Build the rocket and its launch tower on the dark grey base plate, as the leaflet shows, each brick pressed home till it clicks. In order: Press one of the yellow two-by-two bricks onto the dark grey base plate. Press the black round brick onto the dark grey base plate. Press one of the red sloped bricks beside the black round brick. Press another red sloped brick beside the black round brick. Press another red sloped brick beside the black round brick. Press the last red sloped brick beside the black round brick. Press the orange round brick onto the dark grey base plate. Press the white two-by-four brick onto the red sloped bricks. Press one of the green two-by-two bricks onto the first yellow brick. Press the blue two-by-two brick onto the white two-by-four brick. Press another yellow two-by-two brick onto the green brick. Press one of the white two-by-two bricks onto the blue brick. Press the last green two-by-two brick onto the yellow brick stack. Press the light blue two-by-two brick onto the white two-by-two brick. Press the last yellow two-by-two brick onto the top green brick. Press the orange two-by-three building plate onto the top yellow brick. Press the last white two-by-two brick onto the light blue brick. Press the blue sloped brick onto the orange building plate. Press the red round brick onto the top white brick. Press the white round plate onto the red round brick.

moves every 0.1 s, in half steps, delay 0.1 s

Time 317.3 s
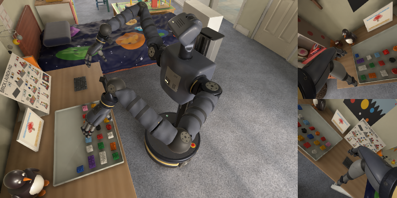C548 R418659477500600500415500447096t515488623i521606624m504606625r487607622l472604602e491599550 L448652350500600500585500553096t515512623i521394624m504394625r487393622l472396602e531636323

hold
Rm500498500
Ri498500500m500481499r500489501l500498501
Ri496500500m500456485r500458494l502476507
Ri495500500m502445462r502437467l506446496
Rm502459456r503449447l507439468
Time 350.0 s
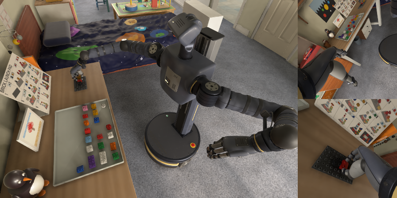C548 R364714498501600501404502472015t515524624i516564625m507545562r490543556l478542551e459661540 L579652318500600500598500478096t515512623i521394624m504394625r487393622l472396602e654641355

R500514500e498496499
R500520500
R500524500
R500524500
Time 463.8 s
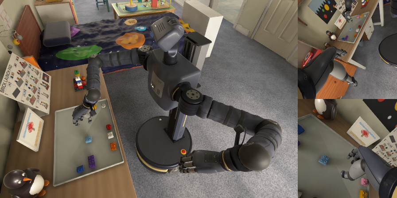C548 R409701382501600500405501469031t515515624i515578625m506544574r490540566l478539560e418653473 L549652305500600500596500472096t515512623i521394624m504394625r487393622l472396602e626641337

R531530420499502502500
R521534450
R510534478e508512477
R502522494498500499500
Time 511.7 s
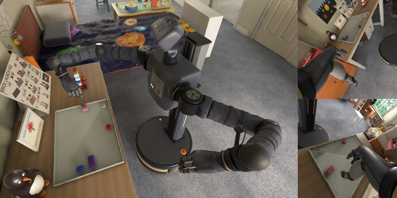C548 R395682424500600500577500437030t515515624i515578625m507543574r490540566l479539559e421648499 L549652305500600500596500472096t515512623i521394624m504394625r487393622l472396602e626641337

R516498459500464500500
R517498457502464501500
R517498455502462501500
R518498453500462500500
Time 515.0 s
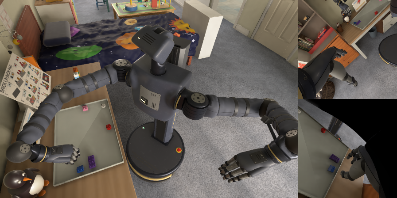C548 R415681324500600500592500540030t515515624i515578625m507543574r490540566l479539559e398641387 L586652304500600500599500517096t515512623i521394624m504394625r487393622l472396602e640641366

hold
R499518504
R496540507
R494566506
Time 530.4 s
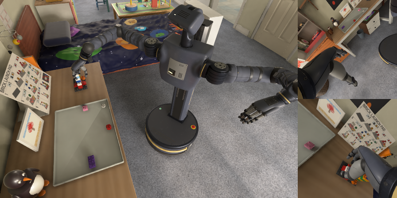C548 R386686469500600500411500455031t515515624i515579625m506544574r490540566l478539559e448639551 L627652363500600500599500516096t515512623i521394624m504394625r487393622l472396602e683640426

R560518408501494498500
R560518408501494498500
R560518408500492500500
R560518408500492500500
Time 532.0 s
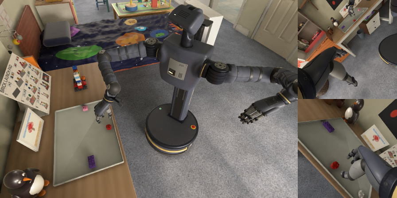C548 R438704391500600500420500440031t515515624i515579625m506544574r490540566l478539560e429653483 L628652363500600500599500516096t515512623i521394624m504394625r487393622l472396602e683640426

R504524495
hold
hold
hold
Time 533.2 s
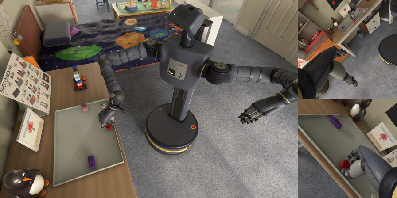C548 R441716390500600500422500438019t515522624i515570626m506544574r490540566l478539560e431659481 L627652363500600500599500516096t515512623i521394624m504394625r487393622l472396602e683640426

Rt500504500i500494500
Rt501506499i501492498
Rt502520495i503480493m500500498r500500498l501500498
Rt503533488i505469486m500500497r500500497
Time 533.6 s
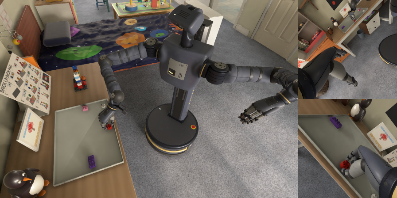C548 R441716390500600500422500438016t515524624i515566626m506544574r490540566l478539560e431659481 L627652363500600500599500516096t515512623i521394624m504394625r487393622l472396602e683640426

R500496500t504536485i506467484m500500497l501501497
R499474502t504537485i505466484m500500497r500500497
R496450505m500500497r500500497l501500498
R484432524m500500497r500500497l500500498e488464530
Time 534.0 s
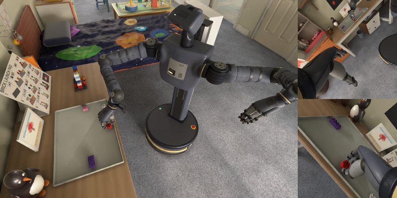C548 R441712390499600500422499438014t514526624i516565625m506544570r490540562l479540556e431658481 L627652363500600500599500516096t515512623i521394624m504394625r487393622l472396602e683640426

R470428547m500500497r500500497l500500498e487460552
R452440566e488462574
R444458578m500500497r500501497l500501498
R440470583
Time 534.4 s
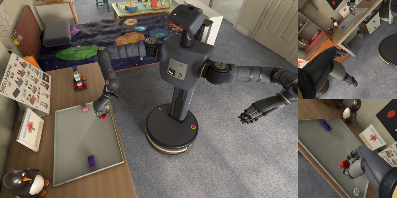C548 R433699401499600500422499438014t514526624i516565625m506544566r490540559l479540554e428650492 L628652363500600500599500516096t515512623i521394624m504394625r487393622l472396602e683640426

R440474585m500500497l500501498
R439476587
R437476587500502500500t505536486m500501498r499501499l500501498
R438478585
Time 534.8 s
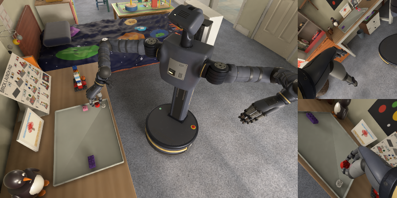C548 R420693419500600499421499438014t514526624i516565625m506544563r490541557l478541552e429646513 L627652363500600500599500516096t515512623i521394624m504394625r487393622l472396602e683640426

R440478585
R440478585t506536485r500502499
R437476587
R437476587502502501500
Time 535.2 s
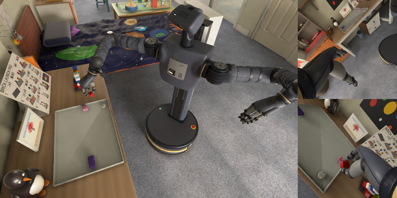C548 R407688438500600499421499439015t515525624i516565625m506545562r490543556l478542551e435643532 L627652363500600500599500516096t515512623i521394624m504394625r487393622l472396602e683640426

R440478585
R438478585
R437478587
R439480587
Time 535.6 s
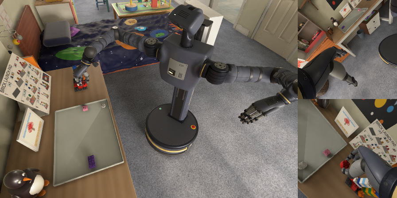C548 R393684457499600500421500439015t516526624i516565625m506545562r490543556l478542551e443640545 L627652363500600500599500516096t515512623i521394624m504394625r487393622l472396602e683640426

R439482587e523498533
R437484587500502500500e521502524
R438486585e517500518
R440492583e512502515
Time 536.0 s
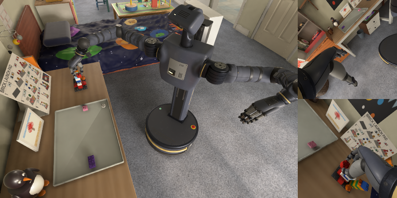C548 R379680475500600500420500440015t516526624i516565625m506545562r490543556l478542551e448639552 L627652363500600500599500516096t515512623i521394624m504394625r487393622l472396602e683640426

R445496576e508500507
R459504558
R475512536
R489510515
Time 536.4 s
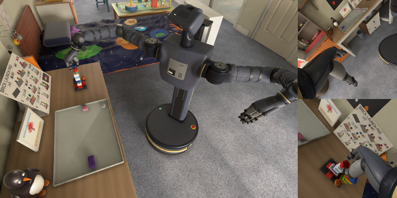C548 R369680490500600500420500440015t516526624i516565625m506545562r490543556l478542551e450639554 L627652363500600500599500516096t515512623i521394624m504394625r487393622l472396602e683640426

hold
hold
R496510499
R492520497501500498500
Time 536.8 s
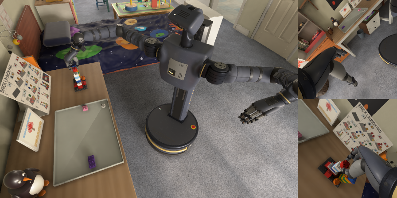C548 R368681491499600500420499440015t516526624i516565625m506545562r490543556l478542551e450639554 L627652363500600500599500516096t515512623i521394624m504394625r487393622l472396602e683640426

R494524498
R498522499
R502516501
R502510501
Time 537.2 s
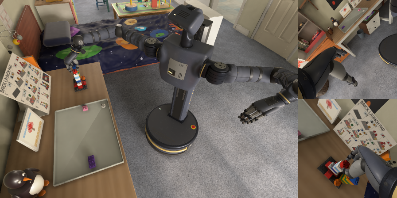C548 R367686491500600500420501440015t516526624i516565625m506545562r490543556l478542551e449639553 L627652363500600500599500516096t515512623i521394624m504394625r487393622l472396602e683640426

R500510500
R500514500
R500518500
R500522500
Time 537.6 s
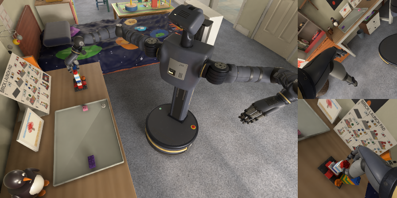C548 R367687491500600500420500440014t516526624i516565625m506545562r490543556l478542551e450639553 L628652363499600500599501516096t515512623i521394624m504394625r487393622l472396602e683640426

R498520499
hold
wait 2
R500512500t502519495i502482494
R500506500t500501500i500499500
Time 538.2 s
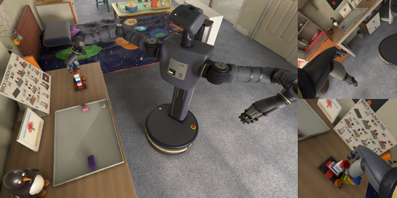C548 R367688491500600500420500440014t516526624i516565625m506545562r490543556l478542551e449639553 L628652363499600500599501516096t515512623i521394624m504394625r487393622l472396602e683640426

R498504499t500498500i500501500
R498502499t500497500i500502500
R500500500t500497500i500503500
Rt500494500i500508500m500499503r500499502l500499501
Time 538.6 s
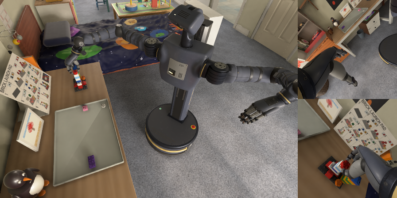C548 R367688490500600500420500440019t515522624i516567625m506545562r490543556l478542551e449639553 L628652363500600500599500516096t515512623i521394624m504394625r487393622l472396602e683640426

Rt500491500i500510500m500499506r500496504l501497503
R500494500t500494500m500500507r500499505l500499504
R500480500m500500506r500499503l500499503
R499466502m500500506r500501505l500499506
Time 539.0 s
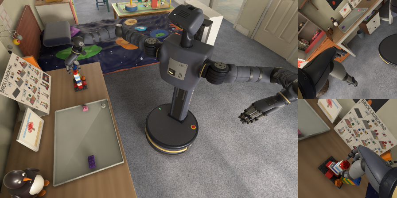C548 R367687490500600500420500440031t515515624i516577626m506544568r490540559l478540553e449639553 L627652363500600500599500516096t515512623i521394624m504394625r487393622l472396602e683640426

R500464500t500501500m500499504
R500470500i499500500l501500504
R500484500m500500501r500500502
hold
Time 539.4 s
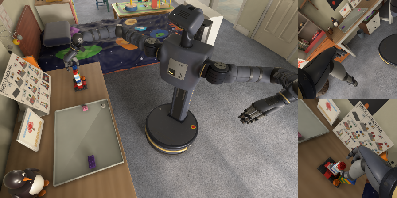C548 R367680491500600500420500440031t515515624i515578625m506543573r490541564l478539559e449639553 L628652363500600500599500516096t515512623i521394624m504394625r487393622l472396602e683640426

R500500500r500499501
Rr500499501
hold
Rt500497501i500504501
Rt500489501i500513501
Rt500480500i500521499
Rt500477498i501522497
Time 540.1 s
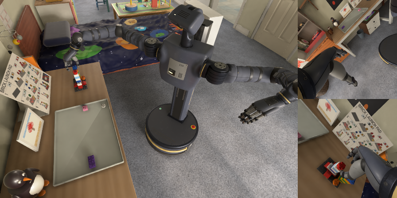C548 R367680491500600500420500440037t515511625i515584626m506544574r490540566l479539560e449639553 L627652363500600500599500516096t515512623i521394624m504394625r487393622l472396602e683640426

Rt500483497
Rt500491498
hold
hold
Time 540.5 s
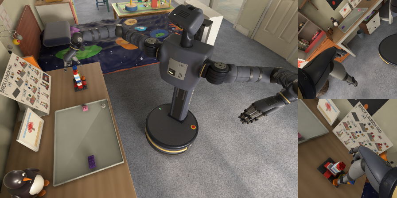C548 R367680491500600500420500440071t515489623i515605624m506544574r490540566l479539560e449639553 L627652363500600500599500516096t515512623i521394624m504394625r487393622l472396602e683640426

hold
R519500481t500502500i499496501
R539500460t500510502i499484501
R558498441500504500500t500514502i500482497
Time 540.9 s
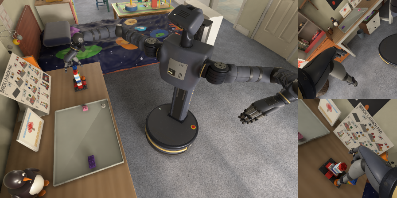C548 R370680488500600500420500440069t515489623i515603624m506544574r490540566l479539560e449639553 L627652363500600500599500516096t515512623i521394624m504394625r487393622l472396602e683640426

R570498429498508499500t500514499i500486493
R576504424498512499500t500511494i501487483
R577510422498512499500t500510488i501489486e488508492
R577518422499514497500t501511484i502490491
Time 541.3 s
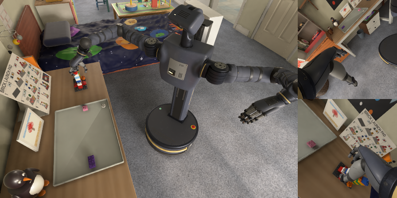C548 R385680473500600500416500445040t515506621i515579612m506544574r490540566l479539560e450638554 L628652363500600500599500516096t515512623i521394624m504394625r487393622l472396602e683640426

R573528425497514497500t501511487i501491498
R573538427496514499500t501513493i500495500
R572542429498516499500t501510498i501495500
R570546429499516497500t500504500i500499500
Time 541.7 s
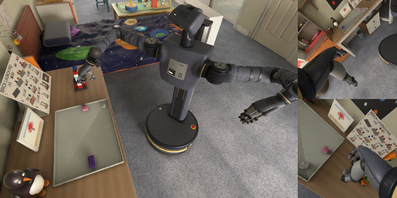C548 R401687457501600498411499455021t517521607i517570608m506544574r490540566l479539560e446639549 L627652363500600500599500516096t515512623i521394624m504394625r487393622l472396602e683640426

R570548429499514497500t500504498i501493497m500500498r500500498l500500498
R567552432498514499500t500499500i500498500m500500501r499500500l500499500
R564558435496514499500t501502500m500500501r500500501
R554570446496512499500i500500501m500500501r500500501l500500501
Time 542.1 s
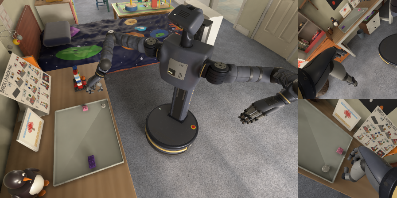C548 R416698442501600496406500465015t517525606i518565607m506543574r490540565l479539559e437643536 L627652363500600500599500516096t515512623i521394624m504394625r487393622l472396602e683640426

R541576461498510499500t500508497i501492497m500500498r500500498l500501498
R522566480500508500500t500502500i500500501m500500501r500501500l500501500e486520460
R506548494i500502501m500500501r500500501
R500526500
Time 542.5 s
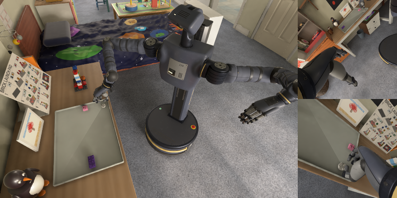C548 R423712435501600495404500471009t517530605i518563607m506543574r490541565l478539559e432649524 L627652363500600500599500516096t515512623i521394624m504394625r487393622l472396602e683640426

hold
hold
hold
R503512503e501512504 Le500512494
R504526506500498500500
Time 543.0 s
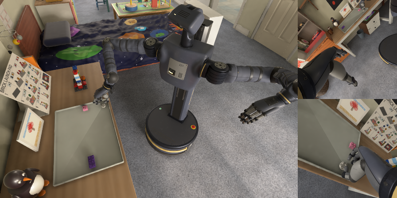C548 R423715435501600495404500471012t517528606i518566608m506543574r490540566l478539560e432650523 L627652363500600500599500516096t515512623i521394624m504394625r487393622l472396602e683640426

R503528503
R500522500
R500518500
R500512500
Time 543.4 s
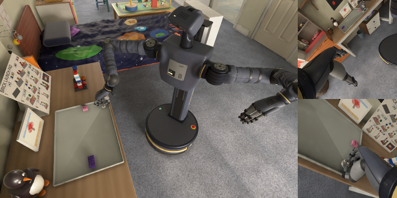C548 R424720436501600495404500471012t517528606i518566608m506543574r490540566l478539560e432652523 L627652363500600500599500515096t515512623i521394624m504394625r487393622l472396602e683641425

hold
hold
hold
Rt500505500i500495500
hold
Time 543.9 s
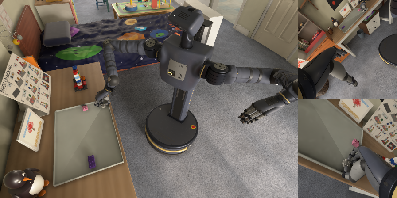C548 R424721436501600495404500470011t517528606i518566608m506543574r490540566l478539560e432653523 L628652363500600500599500516096t515512623i521394624m504394625r487393622l472396602e683641425

Ri500495500
Rt500499500i500499500
Rt501501499i501497499m500500499r500500499l501500499
Rt501503498i501496498m500500497r500500497l501500497
hold
Rt501505498i501495498m500500497r500500497
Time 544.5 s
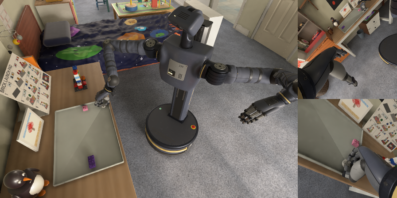C548 R424721436501600495404499471008t517530606i518563608m506543573r490540565l479539558e432653523 L627652363500600500599500516096t515512623i521394624m504394625r487393622l472396602e683641425

Rm500500497r500500497l500500498
Rm500500497l501500498
Rt500504498m500500497r500500497l501501498
Rm500500497r500500497l500501498
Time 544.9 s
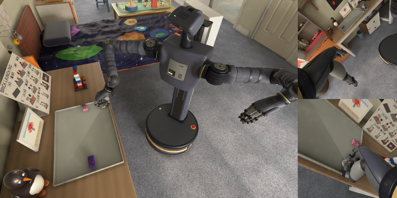C548 R424721436501600495404499471008t518531606i518563608m506544569r490540562l479540555e432653523 L628652363500600500599500516096t515512623i521394624m504394625r487393622l472396602e683641425

hold
R500490500m500500497r500501497l500500498
R500464500
R497434503m500500497l500501498
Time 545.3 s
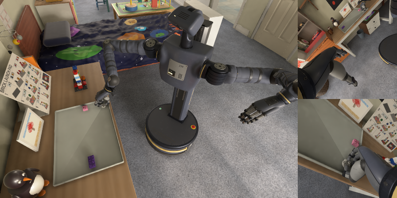C548 R424721436501600495404500471007t517531606i518563608m506544566r490540559l479541553e432653523 L627652363500600500599500516096t515512623i521394624m504394625r487393622l472396602e683641425

R492414510
R477410524500498500500m500501499r499501499
R459418541500496500500t500502499i500497499m500501501r499502500
R444430555m500501502r500501501l500499502
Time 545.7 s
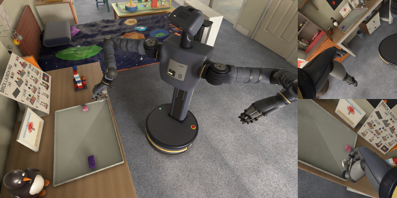C548 R422704438501600495405499470007t517531606i518563608m506544563r490541557l478541551e434648528 L628652363500600500599500516096t515512623i521394624m504394625r487393622l472396602e683641425

R437440563500496500500m500500503r500500502
R433448566m500499503r500499503l501499502
R433452568500498500500
R432454570500498500500
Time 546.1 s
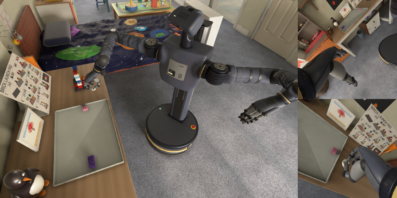C548 R408690451501600495405499468008t517531606i518563608m506544566r490542559l478540553e441642542 L627652363500600500599500516096t515512623i521394624m504394625r487393622l472396602e683641425

R430454569500496500500
R428460569
R428470571500498500500e521502526
R427480575499498502500i501496499
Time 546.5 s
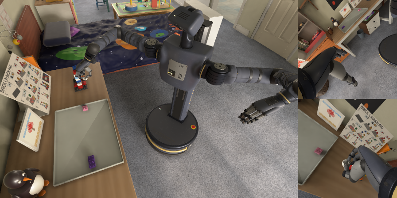C548 R393681466502600495406500465007t517531606i518563608m506544567r490541560l479540554e448640551 L627652363500600500599500516096t515512623i521394624m504394625r487393622l472396602e683641425

R426488576499496502500t501503498i501496498m500501499r500501499
R426494576t501504498i501495498m500501498r500501498l500501499
R430500571
R442508559502498501500m500500497r500501498l500501498
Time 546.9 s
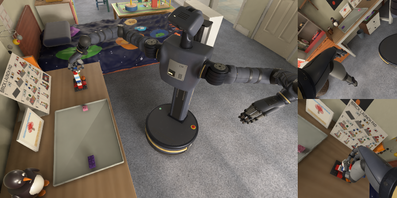C548 R377678482501600495407499463008t518531606i518563608m506544566r490542559l479541553e451640555 L627652363500600500599500516096t515512623i521394624m504394625r487393622l472396602e683642425

R461514540r500501498
R478514520r500501498
Rt500503499
Rt500502499i500497498m500500501r500499500
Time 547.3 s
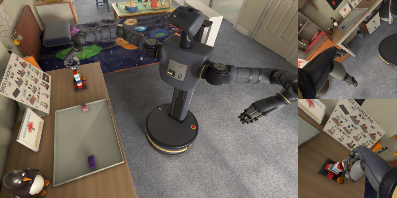C548 R368680491502600495407500462008t518531606i518563608m506544563r490543557l478542552e451640554 L627652363500600500599500516096t515512623i521394624m504394625r487393622l472396602e683642425

Rt500501499i500497499m500500502r500499502l500499502
R500500500m500500503r500499503
R499506502t500502499m500500503l501499502
R497518501497496501500
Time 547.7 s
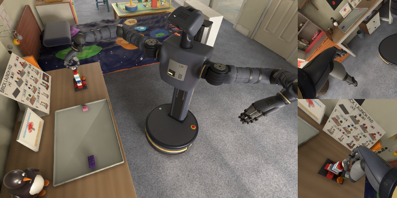C548 R368680491501600496407499462008t518531606i518562608m506544565r490542558l478541553e451640554 L627652363500600500599500516096t515512623i521394624m504394625r487393622l472396602e683642425

R498524499
R500524500
R500518500500498500500
R500514500
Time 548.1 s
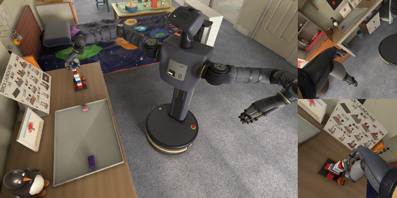C548 R367684491501600494408499461008t518531606i518562608m506544567r490542560l479540554e451640555 L627652363500600500599500516096t515512623i521394624m504394625r487393622l472396602e683642425

R500512500
R501514498
R500518500
R500526500
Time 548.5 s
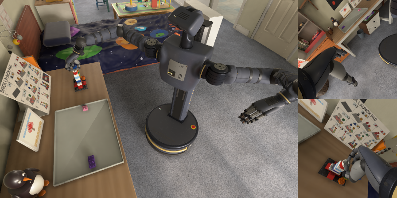C548 R367687491500600494408498460008t518531606i518563608m506544567r490542560l479540554e451639555 L628652363500600500599500516096t515512623i521394624m504394625r487393622l472396602e683642425

R500526500i501496498
Rt500503499m500500499r500500499
Ri501494499m500500498l500501499
Ri501494499m500500497r500501498
